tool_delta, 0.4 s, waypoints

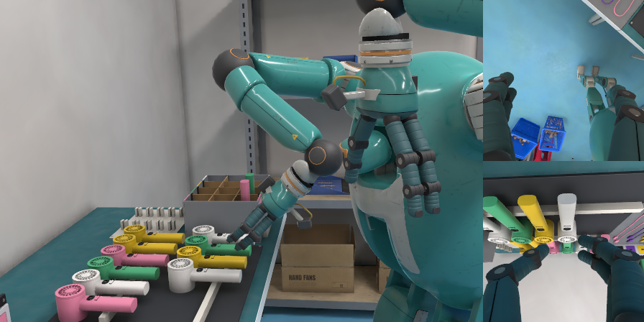R -24 379 968, -72 68 15, -17 3 -98, 39, tips 0 -28 145, 12 27 147, -12 27 146. L 167 181 602, 0 100 0, -34 0 94, 126, tips 0 75 145, 12 -74 147, -12 -74 147. Base. Camera 497, -1 23 97, 100 5 0

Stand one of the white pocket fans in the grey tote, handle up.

R535509533500485500499t500500500i500500500m500500500 L500500500500500500500 B500500500
